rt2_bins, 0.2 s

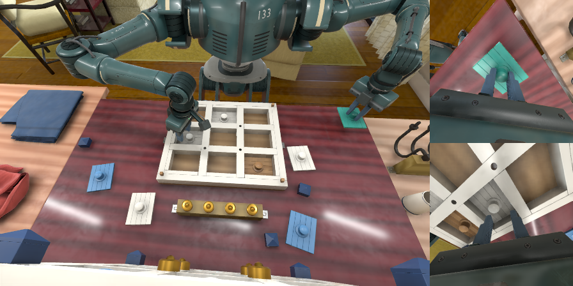R 360 -173 69, -5 -14 -99, 92 -38 0, 37. L 249 417 72, 0 0 -100, 81 58 0, 23. Base. Camera 732 -32 599, -54 -5 -84, -7 100 -2

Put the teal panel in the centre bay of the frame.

0 145 97 132 132 127 143 164 151 95 134 128 129 160 255 128 128 128
